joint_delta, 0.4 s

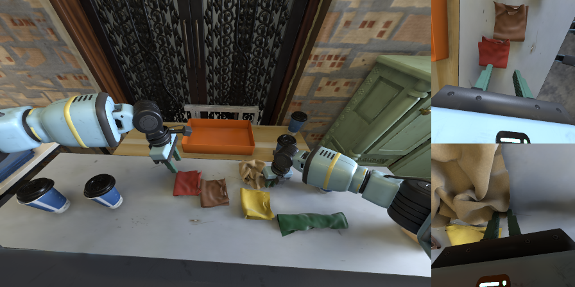R joints 83 38 -89 81 73 -71 36, 516 -233 13, 0 4 -100, 17 -98 -4, 18. L joints 114 43 -102 107 94 -72 -28, 470 165 207, 1 -17 -99, -100 1 -1, 45. Torso joints 461. Base. Head 3 45. Camera 160 3 631, 71 4 -71, 5 -100 0

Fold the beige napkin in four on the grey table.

R495494501501499507502490 L501499500499501499500500 B500500500
